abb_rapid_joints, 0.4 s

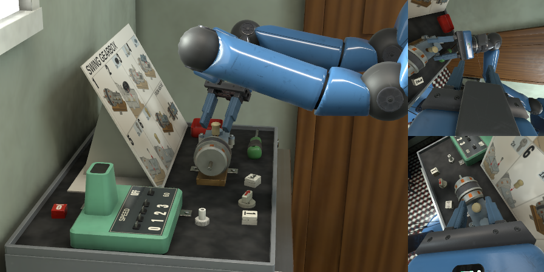R joints -3 29 70 41 -84 110, 651 -40 106, 19 66 -72, 96 -27 1, 43. L joints 1 36 70 73 -100 -6, 620 13 259, -8 -94 -32, -37 -27 89, 52. Torso joints 845. Base. Camera 428 1333 596, 17 -92 -35, -98 -18 2
T_ROB_R: MoveAbsJ [-2.9,29.4,70.1,41.0,-84.4,109.8], vmax, fine, tool0;
T_ROB_R: g_MoveTo 43.0;
T_ROB_L: MoveAbsJ [0.8,36.0,70.4,73.3,-100.5,-6.1], vmax, fine, tool0;
T_ROB_L: g_MoveTo 51.9;
Set_torso [845.0];
Set_base [0.0,0.0,0.0];

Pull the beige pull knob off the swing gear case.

T_ROB_R: MoveAbsJ [-3.0,29.5,70.1,41.0,-84.4,109.8], vmax, fine, tool0;
T_ROB_R: g_MoveTo 0.3;
Set_base [0.0,0.1,0.0];
